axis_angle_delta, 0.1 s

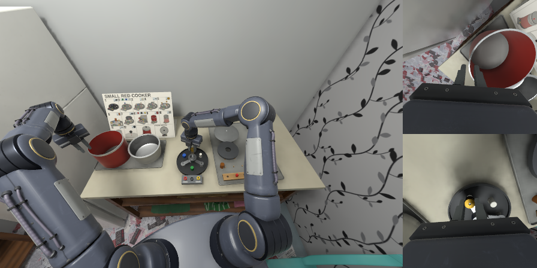R 526 -86 852, -1 0 -100, -59 -81 0, 22. L 578 438 965, -1 0 -100, 55 -83 0, 18. Base. Head -14 47. Camera 51 -19 1504, 66 -17 -74, -25 -97 0

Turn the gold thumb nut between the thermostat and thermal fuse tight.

right position: 0.1 0.0 0.0; rotation: -0.12 0.12 -0.98 0.4; gripper: 3.8
left position: 0.0 0.0 0.0
base: 0.0 0.0 0.0
